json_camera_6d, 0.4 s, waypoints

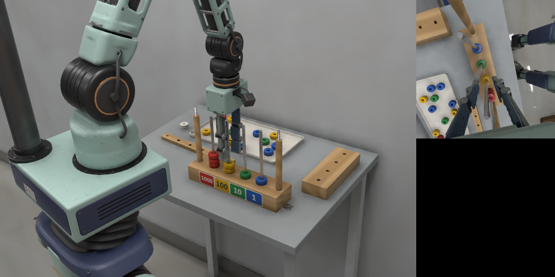R 56 27 1312, 6 87 49, -62 42 -67, 39. Base. Camera 781, -7 -87 -49
{"arm": {"position": [0.056, 0.027, 1.312], "rotation": [0.784, 0.256, -0.566, -0.618, 0.417, -0.667], "gripper": 0.039}, "base": [0.000, 0.000, 0.000]}

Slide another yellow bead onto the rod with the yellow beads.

{"arm": {"position": [0.043, -0.087, 1.264], "rotation": [0.783, 0.257, -0.566, -0.619, 0.415, -0.667], "gripper": 0.039}, "base": [0.000, 0.000, 0.000]}
